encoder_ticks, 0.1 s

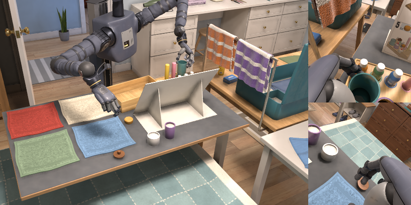R joints -32 83 52 79 89 -69 -1, 464 -648 161, 8 12 -99, 97 -24 5, 45, tips 15 17 124, 24 77 125, 6 77 126, -10 40 66, -22 39 60. L joints -49 138 40 127 53 -26 132, 486 71 123, -5 -65 -76, -98 -11 15, 53, tips 15 -11 124, 24 -78 126, 6 -80 125, -10 -43 56, -22 -42 50. Torso joints 579. Base. Camera 1239 -1654 1004, -41 74 -53, 87 50 3
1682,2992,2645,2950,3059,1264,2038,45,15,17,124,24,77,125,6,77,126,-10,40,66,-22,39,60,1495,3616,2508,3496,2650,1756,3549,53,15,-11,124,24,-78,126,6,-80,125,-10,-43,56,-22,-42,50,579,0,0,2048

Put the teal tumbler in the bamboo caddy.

1682,2992,2645,2951,3059,1264,2038,44,15,17,124,24,77,125,6,77,126,-10,40,65,-21,39,60,1472,3612,2515,3496,2621,1743,3557,38,17,-38,119,22,-63,123,6,-67,122,-10,-43,55,-21,-41,51,579,0,0,2048
